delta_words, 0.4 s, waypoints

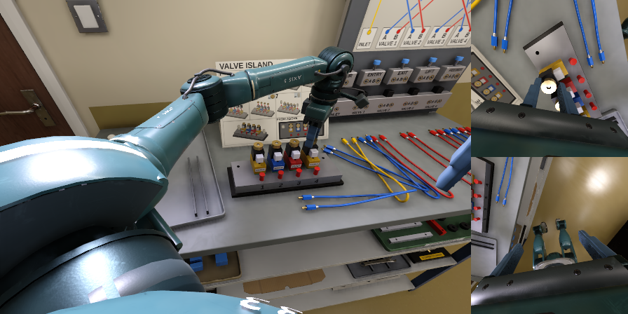R 264 148 101, 0 100 0, 70 0 -72, 110. L 223 334 479, 1 100 0, -57 1 -82, 33. Base. Head 46 40. Camera 1354, 0 64 77, 100 0 0

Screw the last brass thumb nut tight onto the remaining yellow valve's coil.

R right 0 L down 1 ccw 17 close 15 B500500500 E499500
